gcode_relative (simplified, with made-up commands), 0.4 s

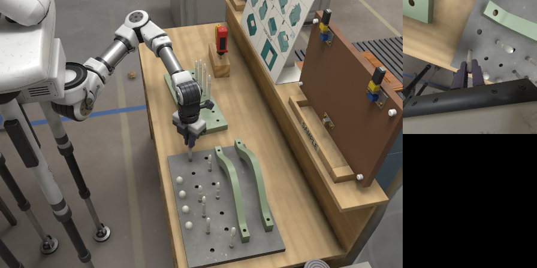R 596 -97 119, 0 0 -100, 62 -79 0, 10. Camera 448 -966 1079, 15 68 -72, 98 -21 0

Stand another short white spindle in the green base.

G91 G1 X3.1 Y47.1 Z59.2 A0.0 B0.0 C0.0 S0.0
